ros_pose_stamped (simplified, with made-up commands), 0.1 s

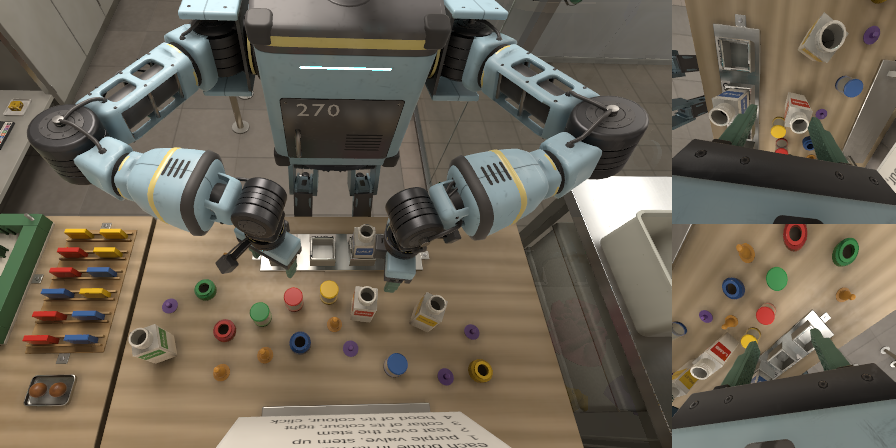R 395 -141 188, 0 0 -100, -52 -85 0, 72. L 413 94 195, -1 1 -100, 99 -12 -1, 72. Base. Camera 678 -50 863, -48 5 -88, 2 100 4
right_pose: {position: {x: 0.3952, y: -0.1405, z: 0.1877}, orientation: {x: 0.963, y: -0.269, z: 0.003, w: 0.001}}
right_gripper: {position: 0.0716}
left_pose: {position: {x: 0.4134, y: 0.0943, z: 0.1949}, orientation: {x: -0.749, y: -0.662, z: -0.001, w: 0.007}}
left_gripper: {position: 0.0720}
base: {forward: 0.0000, left: 0.0000, turn_left: 0.000}

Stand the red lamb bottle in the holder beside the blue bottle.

right_pose: {position: {x: 0.4168, y: -0.1877, z: 0.1856}, orientation: {x: 0.945, y: -0.326, z: 0.003, w: 0.001}}
right_gripper: {position: 0.0721}
left_pose: {position: {x: 0.4343, y: 0.0678, z: 0.1808}, orientation: {x: -0.749, y: -0.662, z: -0.002, w: 0.004}}
